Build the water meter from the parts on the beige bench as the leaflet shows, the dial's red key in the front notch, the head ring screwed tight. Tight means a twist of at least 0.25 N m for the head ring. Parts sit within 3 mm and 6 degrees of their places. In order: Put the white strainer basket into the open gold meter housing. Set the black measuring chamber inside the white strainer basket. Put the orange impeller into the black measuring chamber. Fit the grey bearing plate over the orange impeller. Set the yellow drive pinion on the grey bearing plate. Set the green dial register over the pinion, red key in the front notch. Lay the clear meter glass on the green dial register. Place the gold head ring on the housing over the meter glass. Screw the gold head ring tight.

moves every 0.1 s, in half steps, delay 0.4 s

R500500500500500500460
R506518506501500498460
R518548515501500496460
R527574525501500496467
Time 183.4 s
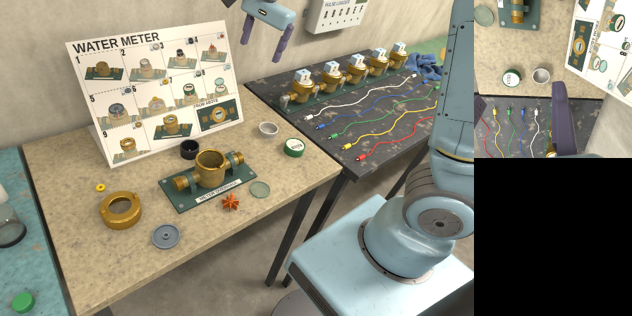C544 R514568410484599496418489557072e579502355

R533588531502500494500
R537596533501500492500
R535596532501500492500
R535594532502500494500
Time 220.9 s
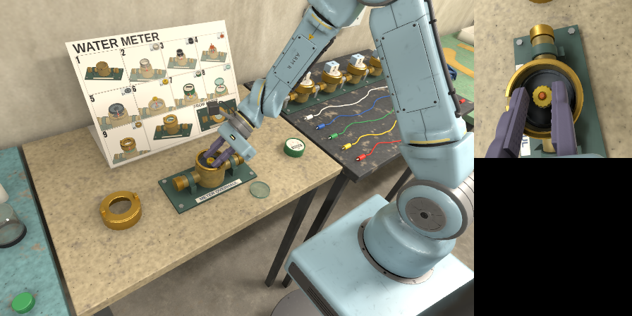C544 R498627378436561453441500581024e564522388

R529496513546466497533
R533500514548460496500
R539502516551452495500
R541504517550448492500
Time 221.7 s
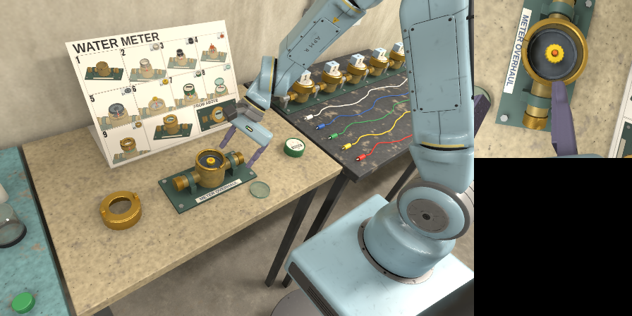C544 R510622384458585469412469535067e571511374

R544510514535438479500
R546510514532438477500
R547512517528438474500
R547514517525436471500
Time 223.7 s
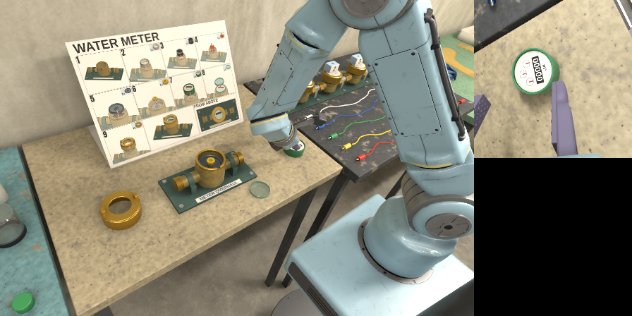C544 R560631403559568543549512414067e545520355

hold
hold
R507510505
R515520512
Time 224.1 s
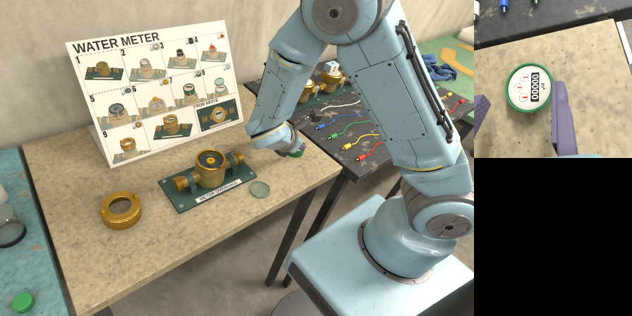C544 R563632405564560547559500419067e540524355

R515528512
R510526508
R507518505
R503508503
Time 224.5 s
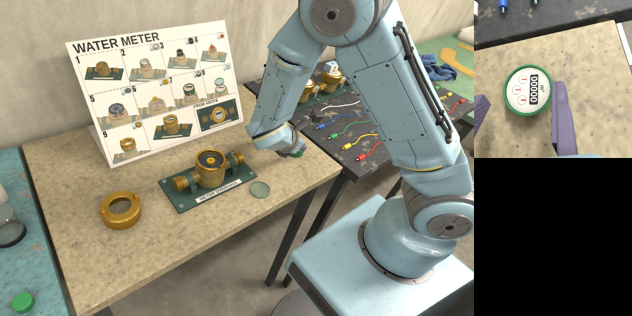C544 R564634406565560547559500419067e539526357

hold
hold
R500500500500500500488
hold
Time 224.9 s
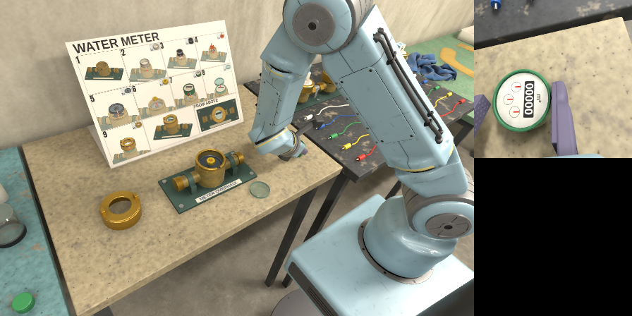C544 R566638407565560547559500419067e536529358

hold
hold
hold
R500500500500500500495
hold
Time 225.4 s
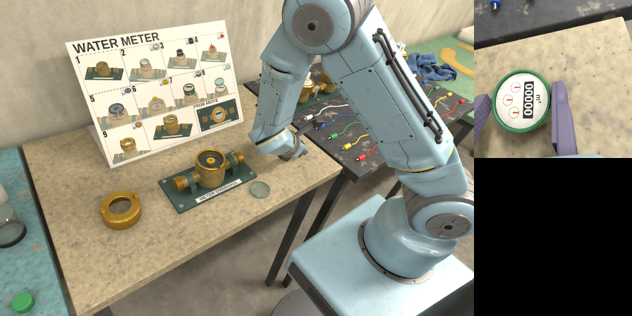C544 R566638407565560547559500419058e536529358

hold
R499488496502508511500
R496476492506516524500
R492472487509524535500
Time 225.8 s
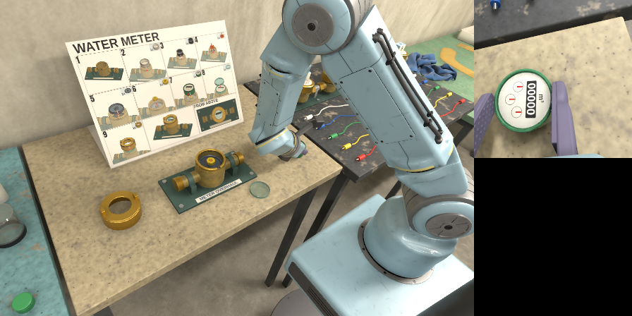C544 R566638407565560547559500419058e536529358

R483478483510530542500
R474482478510536548500
R467486473508542550500
R460488471505548551500
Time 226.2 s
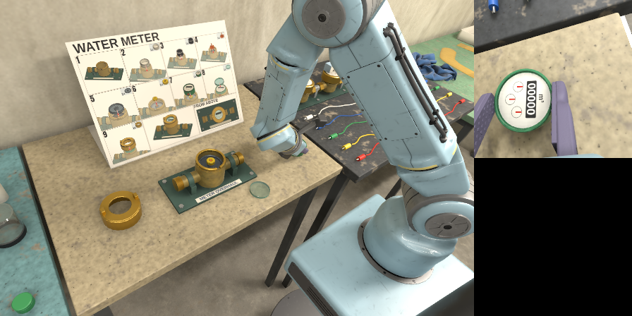C544 R566635406561566544552509415058e543522358

R451490470503552552500
R449490469500554547500
R447490470496556545500
R444490471493556542500
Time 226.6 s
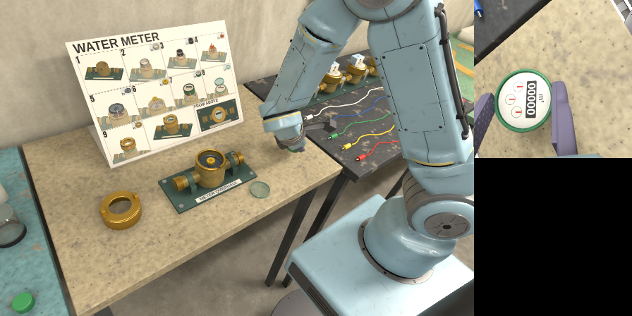C544 R559632401546582535519529406058e555513357

R444486473490556541500
R441484475485560537500
R444482478481560534500
R443480482478560532500
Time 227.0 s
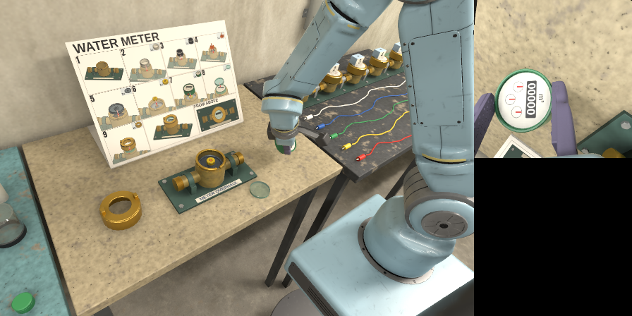C544 R548629394525595520469527409058e564509358

R444478484477560530500
R448476485472560524500
R447476487467558522500
R448476490463558521500
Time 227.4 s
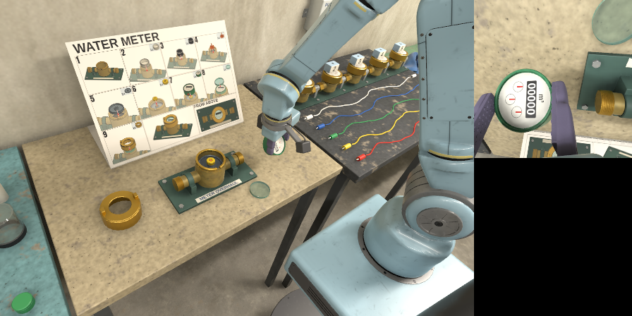C544 R535626389504600503427505431058e571506361

R450478492462558516500
R453478496459556513500
R455480496455554512500
R456482499450554510500
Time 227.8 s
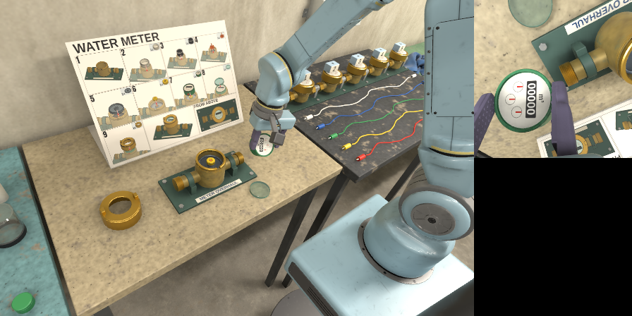C544 R524621386483597485406479472058e574507367

R458484498447550504500
R462488499448544503500
R467492499451540501500
R470494500454536498500
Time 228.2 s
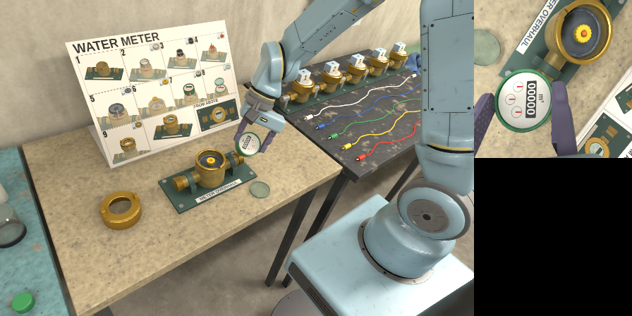C544 R513616385463587467407469521058e575509373

R471496498456530497500
R467500490467520499500
R461504484477514498500
R463518480488508498500
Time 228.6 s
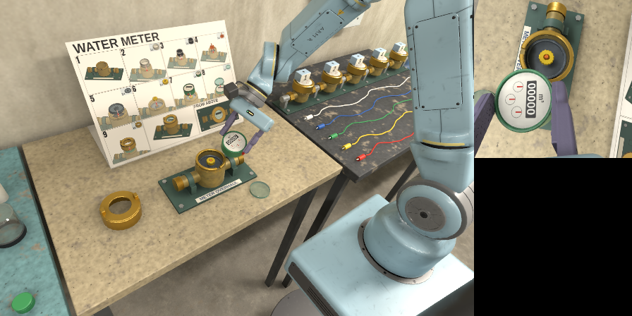C544 R505613385448571452422483560058e572513381

R472528484
R484520490
R495506496
R500500500
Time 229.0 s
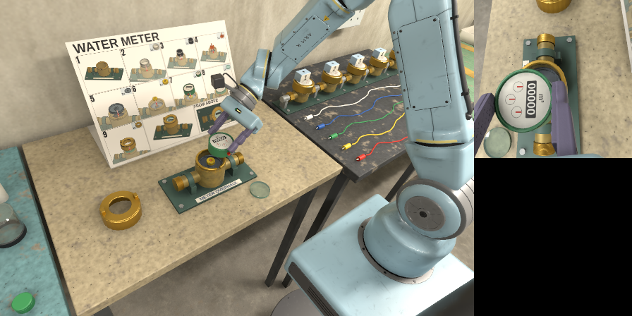C544 R497614383442561446432500573058e568518385

hold
hold
R502506501500498500500
R502512501500496500500
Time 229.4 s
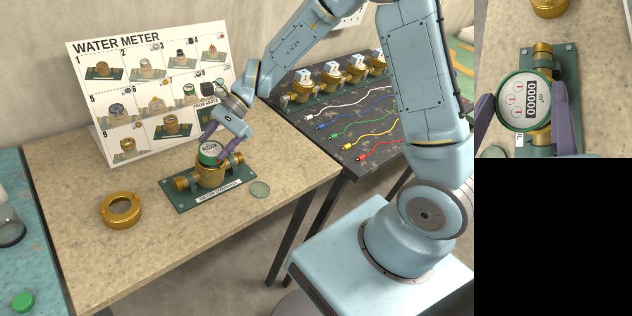C544 R494617381442560446432500573058e565520386

R499514502
R500514500
R500516500
R500514500
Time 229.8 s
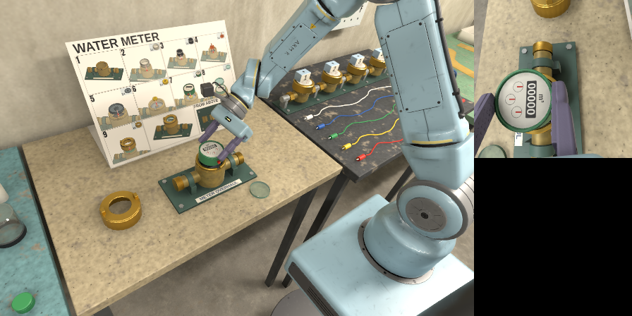C544 R495619381443560445431500572058e565520387

R500512500
R500508500
Re494502498
R500502500
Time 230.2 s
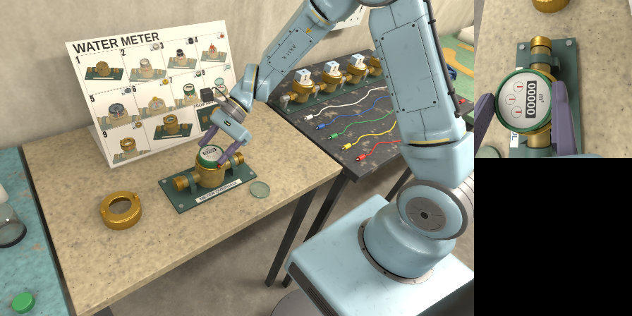C544 R494622381443560445431500572058e563522389

hold
hold
R500502500502500501510
R500502500502500501508
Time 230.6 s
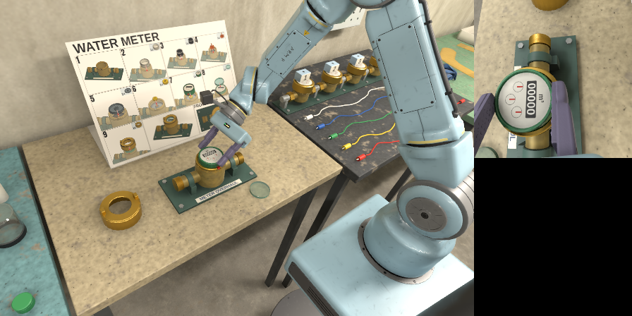C544 R494623381443560444431501572058e563523389

hold
hold
hold
hold
R504472501503496499500
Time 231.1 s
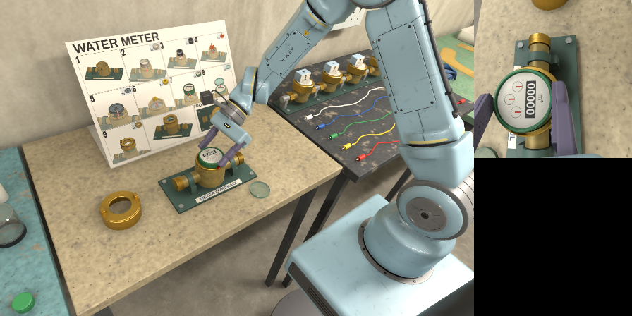C544 R495623381443560445431500572066e562523389

R513448500506490496494
R543460494512484490500
R569490491516478486500
R585512488518474485500
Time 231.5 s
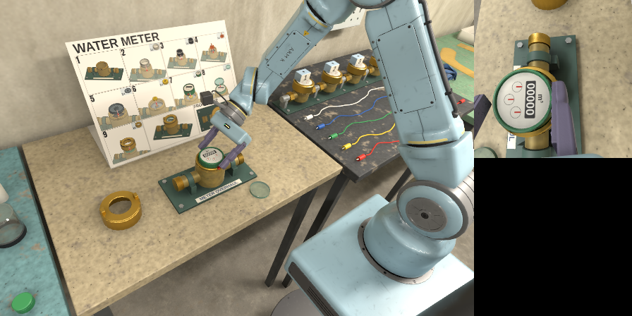C544 R495621382443561444430500571066e563522387

R587526489520472486500
R581536487520472486500
R579544488520474486500
R563558491517480489500
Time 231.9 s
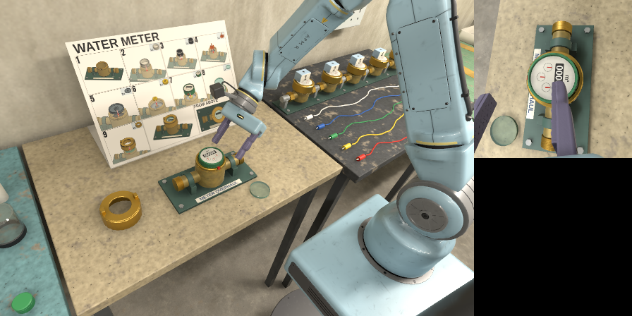C544 R508617380458571444420499560060e569514380

R547570494513484494500
R529568496508490496500
R513552498
R504530499
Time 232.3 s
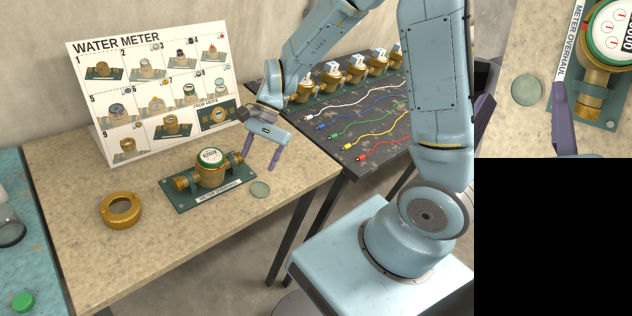C544 R524626377474582449410500544060e570513379

hold
hold
R500500500
R499502497
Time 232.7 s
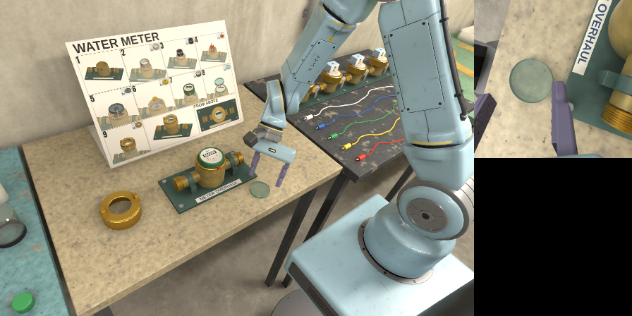C544 R528637376478584450408500540060e565519385

R494510487
R490518480
R492520482
R495516490
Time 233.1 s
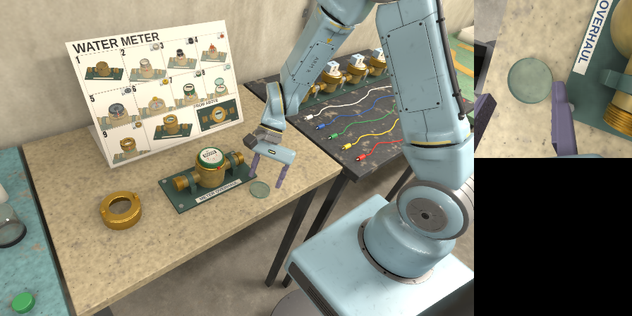C544 R528638376478584450408500540060e565519385

R498512495
R499506497
R501502498
hold
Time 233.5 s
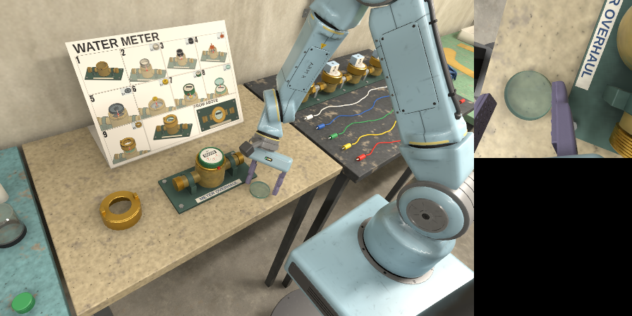C544 R526641373478584450408500540060e562521386

hold
R500500500500500500488
hold
hold
hold
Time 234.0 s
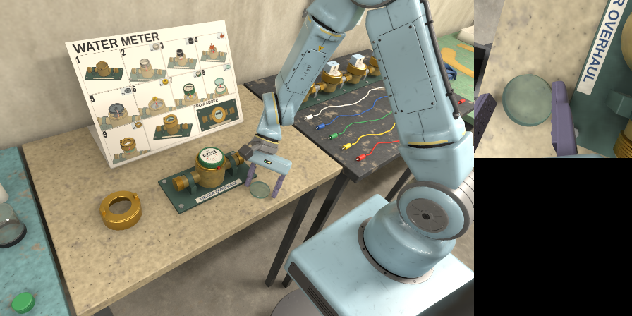C544 R526642372478584450408500540060e562522387

hold
hold
R497470501
R496438501
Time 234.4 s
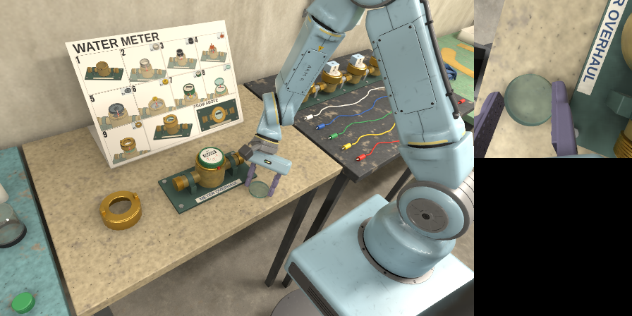C544 R526642372478584450408500540050e562522387

R489424502500506500500
R478424507500514500500
R469434510500524500500
R462448512500532500500
R456464516498534499500
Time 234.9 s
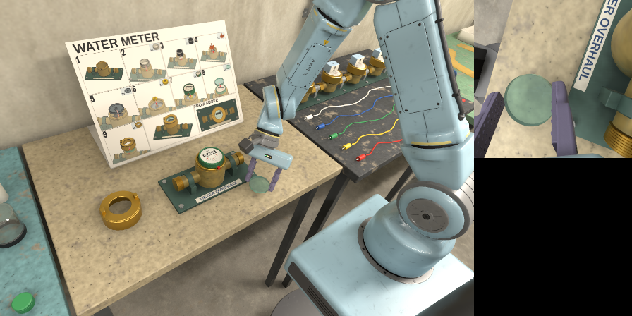C544 R525634372478584450409500540050e566515379

R450472516499534502500
R447482517499536502500
R445486516500534500500
R440488514500528500500
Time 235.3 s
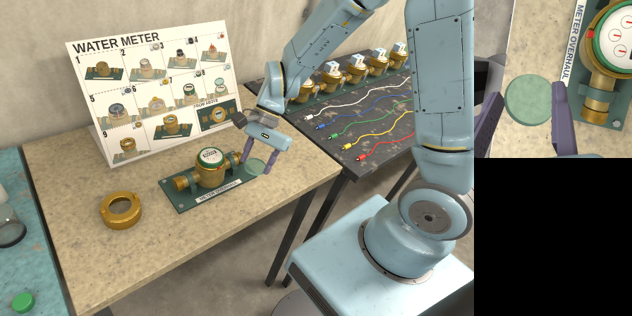C544 R518621375469584456418500557050e571509371

R436492513500520500500
R442504513500512500500
R457514508
R477510505
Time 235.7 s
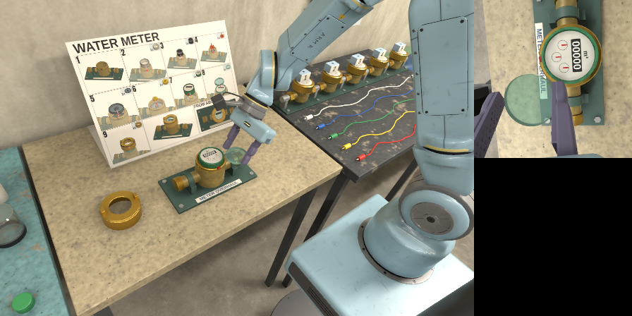C544 R506617379459584465435500576050e568509368

hold
R500500500
hold
hold
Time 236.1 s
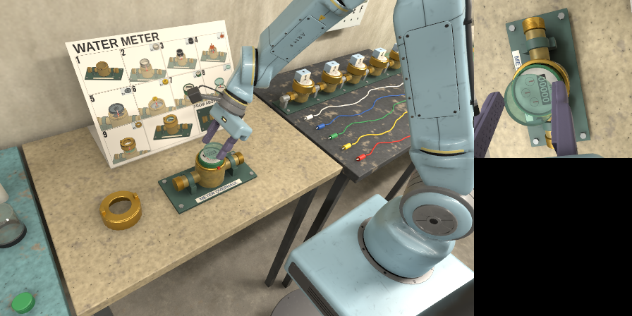C544 R495618381456584468441500581050e562513369

hold
R501504498
R501510498
R501512498
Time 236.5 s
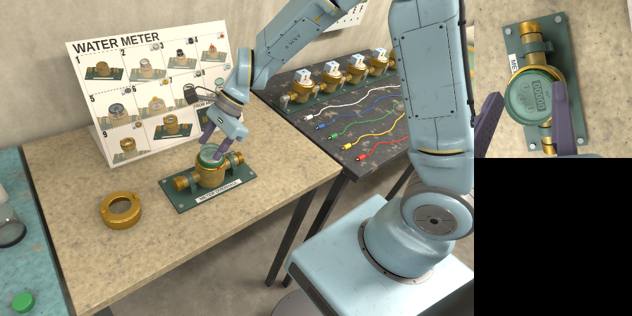C544 R495618381456584468441500581050e562513369

R502508501
R502506501
R500504500
hold
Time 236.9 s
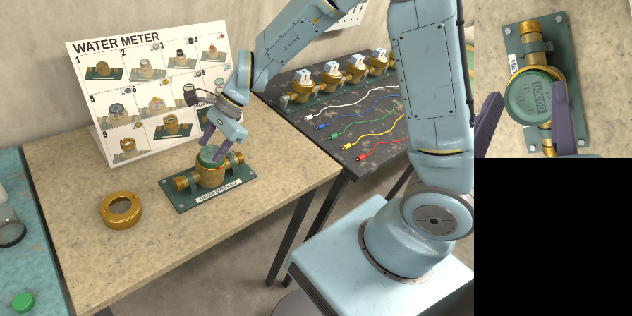C544 R495620381456584468441500581050e562514370

hold
R500500500500500500508
hold
hold
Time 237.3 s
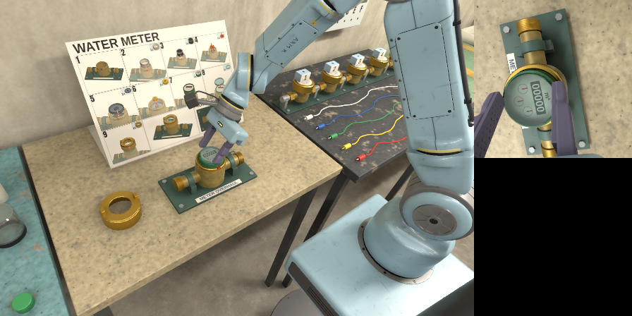C544 R495621381456584468441500581050e561514370

hold
hold
hold
R488488493506492502500
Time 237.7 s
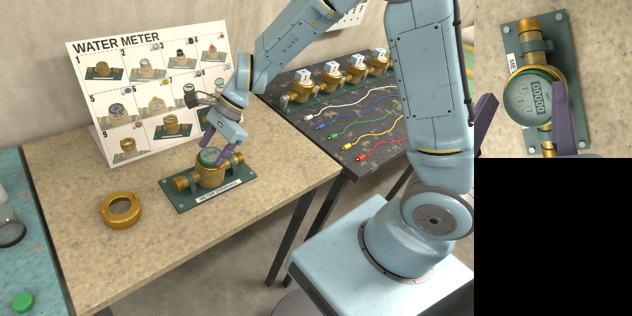C544 R495621381456584468441500581058e561514370

R473476486512482502479
R460480475521472501500
R451494465528464499500
R440502453532452499500
R435506445535444498500
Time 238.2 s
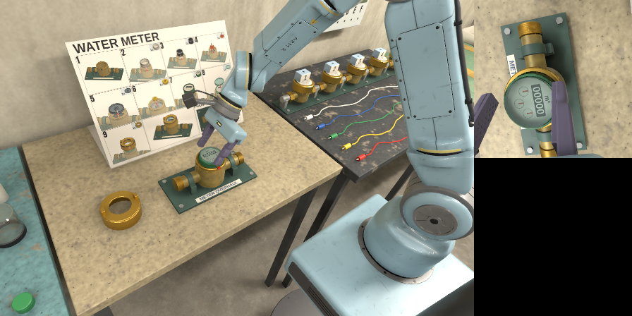C544 R492618379458585469436496577057e561513368

R434508442535440498500
R432510440534438495500
R433512438530436494500
R434514436529434491500
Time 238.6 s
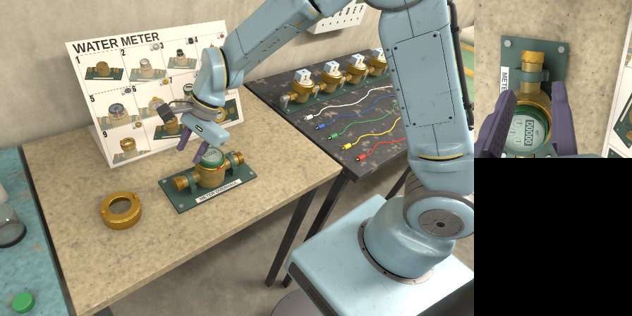C544 R480618370468592476414482548037e552516359

R441516440527436491500
R443518439525436490500
R449520446521442488500
R457524453517446489500
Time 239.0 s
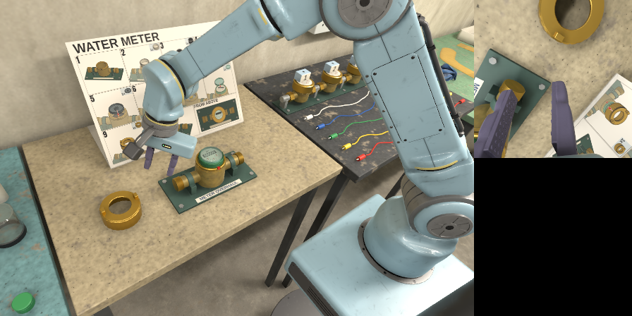C544 R466621357482597486402482497037e540523349

R469528463512454490500
R481530476510464491500
R490520486506478494500
hold
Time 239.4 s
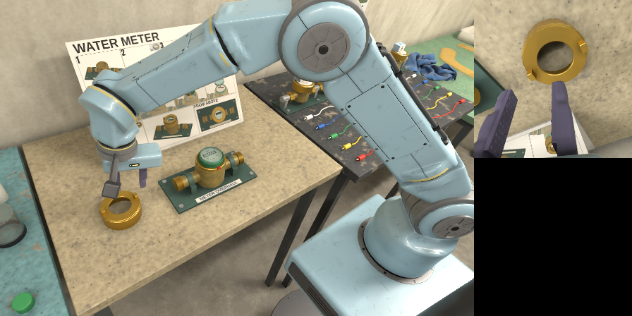C544 R454625345495600496413494452037e528534341

hold
hold
R497514508
R495526513
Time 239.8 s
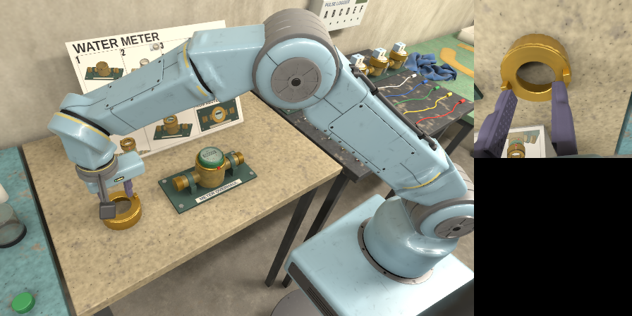C544 R452629342500600500422500437037e524540338

R497530509
R499524502
R501518498
R500510500500498500509
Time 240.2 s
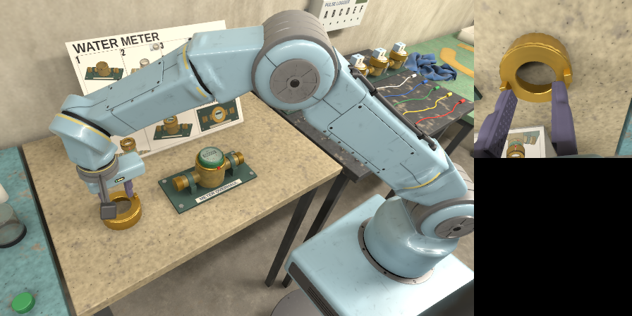C544 R451632344500600500422500437037e523542339

hold
hold
hold
hold
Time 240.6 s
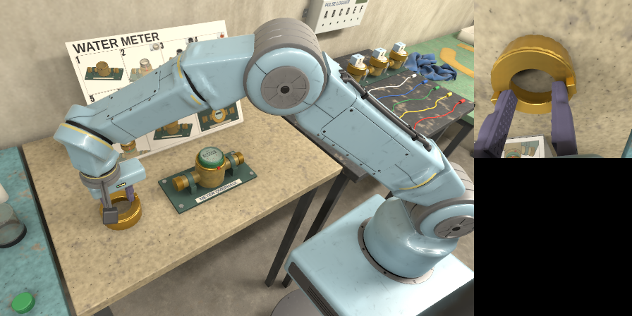C544 R451636344500600500422500437040e522544339

hold
R508470507
R520442516500502500500
R543426528
R560434539500502500500
R571440551500502500500
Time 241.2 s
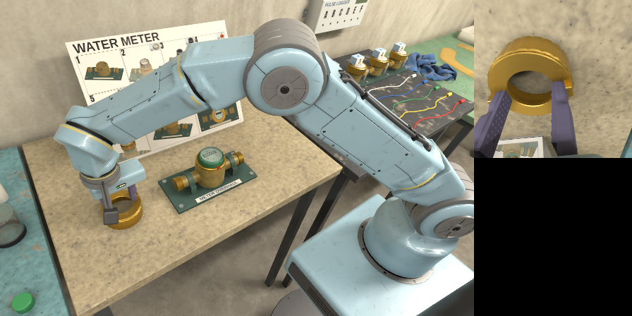C544 R451636344500600500423500437043e523542340

R577446553500502500500
R578450554
R580450554501502498500
R578452554
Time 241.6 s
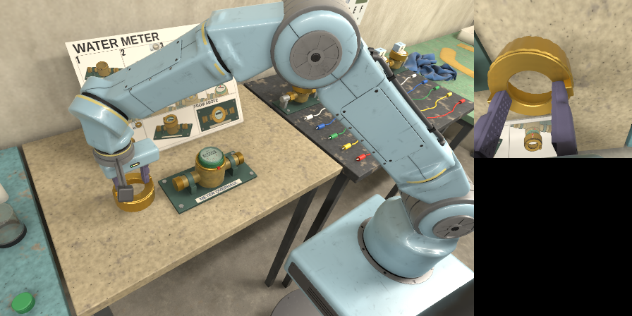C544 R461622351499600500422500438043e534528343

R577454553501502498500
R575466552500502500500
R572484549500502500500
R551512535501502498500
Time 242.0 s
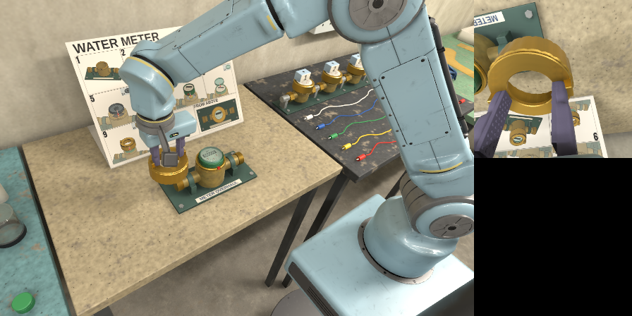C544 R479611362500600500421500439043e549516348

R524532517501502498500
R508528507
hold
hold
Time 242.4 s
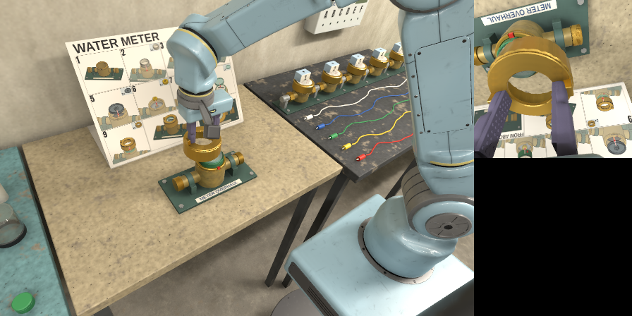C544 R494606373499600500420499440043e559510351

hold
hold
hold
R501508498
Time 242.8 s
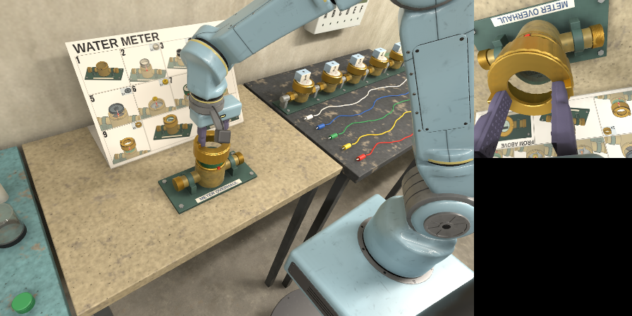C544 R496611374500600500419500441043e558510352

R501520498
R501522498
R502518501
R502512501
R500508500
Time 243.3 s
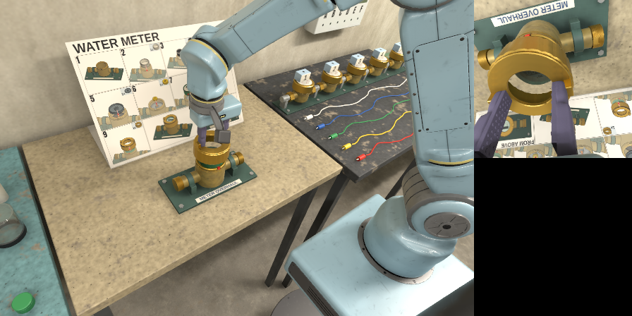C544 R496613374500600500419500441043e557511352

R500508500
R500508500500502500500
R499504502500514500500
R499502504500528500500
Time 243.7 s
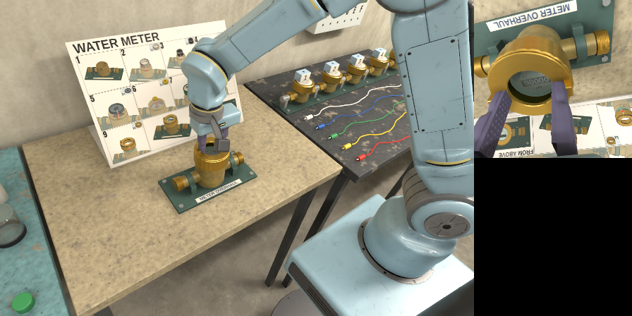C544 R496617374500600500419500441043e555512353

R499502504500534500500
R498502506500536500500
R498502506500536500500
R500502506500536500500
